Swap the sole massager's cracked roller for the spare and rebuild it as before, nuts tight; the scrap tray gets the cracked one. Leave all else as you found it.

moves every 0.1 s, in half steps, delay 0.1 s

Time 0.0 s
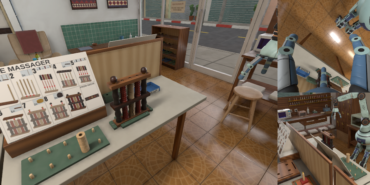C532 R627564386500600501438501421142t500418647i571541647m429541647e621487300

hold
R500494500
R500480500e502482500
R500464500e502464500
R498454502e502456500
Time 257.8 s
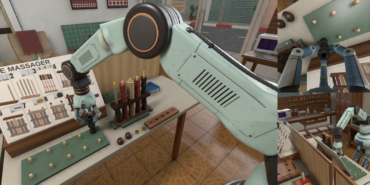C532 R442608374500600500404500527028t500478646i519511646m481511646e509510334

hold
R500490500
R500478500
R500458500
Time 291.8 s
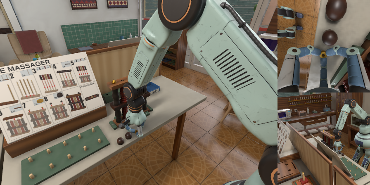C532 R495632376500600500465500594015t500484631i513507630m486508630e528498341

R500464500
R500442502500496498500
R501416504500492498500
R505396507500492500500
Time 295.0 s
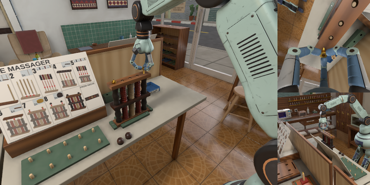C532 R504566416500600501440499580015t500484631i513507631m487508630e545487341

R500508500
R500506498
R500508500
R500510500
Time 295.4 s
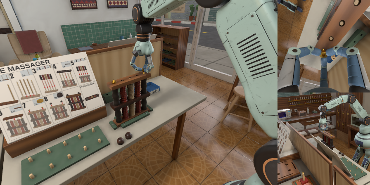C532 R504568416499600502440498580015t500484631i513507631m487508630e545487341

R500512500
R500512500
R500512500m503497498
R500508500t500501499i499499499m501499499
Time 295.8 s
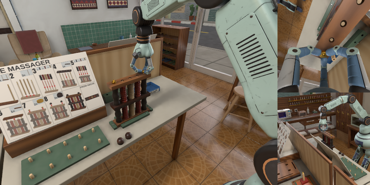C532 R504570417499600502440498580015t500484631i513507631m487508630e545488341

R500504500t500499500i501500500m499500500
Rt500497500i503501500m498502500
Rt500495500i504502500m496502500
Ri503502500m497502500
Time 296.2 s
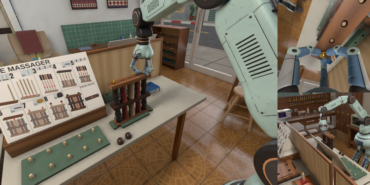C532 R504571417499600502440498580018t500483631i514508631m485509631e545488341

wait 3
Rt500499501
hold
hold
R500476500
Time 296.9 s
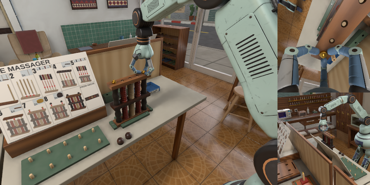C532 R504571417499600502440498580025t500479631i517510631m482511631e545488341

R500454498500498500500t500495501i505503500m496502500
R500446490500486500500t500495501i505503501m495502501
R500454476500470498500i505503501
R502476449500450498500
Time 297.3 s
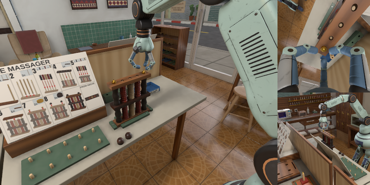C532 R504562415499600502434498575033t500474632i521512631m479512631e546486340

R505504424500438498500i502501501m498501501
R506528408500436500500i501501501m499501501
R505546400498436500500
R500556403498438498500
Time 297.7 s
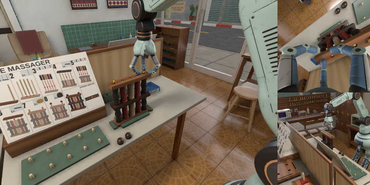C532 R505565398499600502408498539037t500473632i523513632m477513632e550478328

R492564406498438498500
R477572412498438498500
R464574424498440498500
R449578443498442500500
